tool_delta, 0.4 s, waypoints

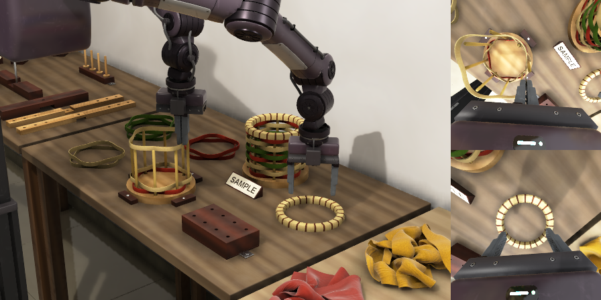R 193 751 1550, 0 100 0, 99 0 -12, 84. L -107 671 1661, 0 100 0, 98 0 -18, 2. Base. Camera 821, 0 39 92, 100 1 0

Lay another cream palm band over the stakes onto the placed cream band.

R500500500 L501501563500500500499
